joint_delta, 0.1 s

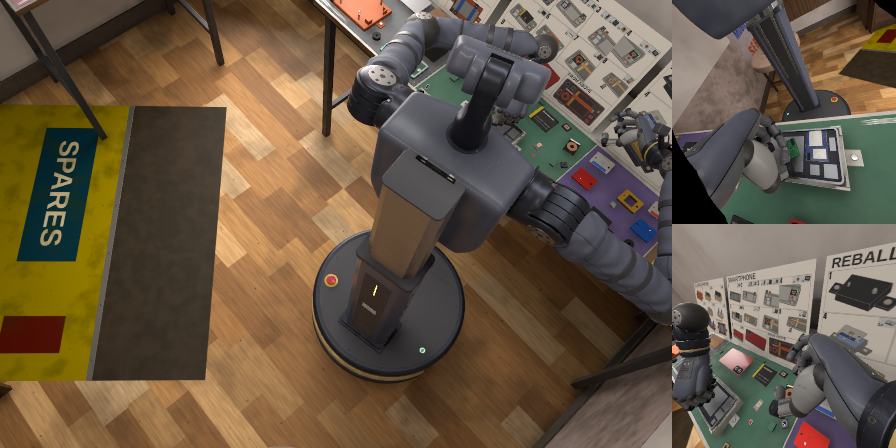R joints 15 67 -15 115 99 -46 32, 486 -219 958, -8 79 -61, 99 11 0, 26, tips 16 18 106, 16 76 108, 6 44 75, -10 40 66, -21 39 59. L joints 70 15 -79 82 105 -103 -91, 415 29 848, -2 14 -99, 96 29 2, 0, tips 18 -35 106, 19 -55 108, 6 -44 68, -10 -41 61, -22 -40 55. Torso joints 642. Base. Camera -596 -141 2164, 33 22 -92, 62 -79 4

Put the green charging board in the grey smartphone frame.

R500500501500501500500501t500500500m500500500r500500500l500500500 L564393404418533497379500t500499499i500501499m500500500r500500500l500500500 B500500500
